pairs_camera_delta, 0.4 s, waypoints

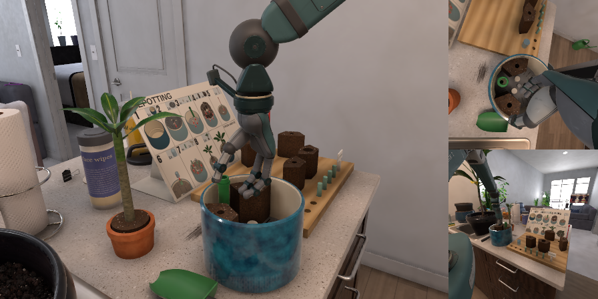R 15 60 580, -51 86 4, 73 41 55, 54, tips 15 13 124, 24 81 125, 7 82 125. Base. Camera 1358, -3 -93 -36

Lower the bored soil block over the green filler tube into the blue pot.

position x=+1 y=-13 z=+6 rotation rx=+0.0 ry=-2.6 rz=-0.2 grip=+16 thumb thumb_x=+0 thumb_y=-9 thumb_z=+0 index index_x=+0 index_y=+8 index_z=+0 middle middle_x=+0 middle_y=+8 middle_z=+0 | base forward=+0 left=+0 turn_left=+0.0
